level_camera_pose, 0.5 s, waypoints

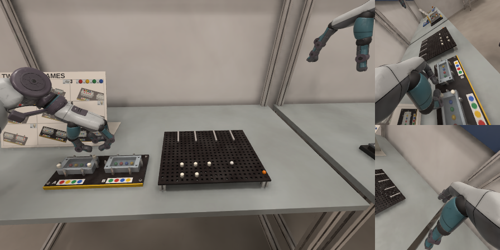R 455 109 565, 0 100 0, -39 0 92, 119, tips 21 -14 152, 30 130 154, 6 130 155. L -306 377 461, -2 100 1, -96 -1 -26, 7, tips 24 -39 133, 26 -77 136, 8 -54 92. Base. Head -23 31. Camera 1247, 0 52 86, 100 0 0
R614527391500600500461500592119t500500500i500500500m500500500 L423594365498600501404499474007t500500500i500500500m500500500 B500500500 E500500

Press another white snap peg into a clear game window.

L453592363499600500403499474007t500501500i500501500
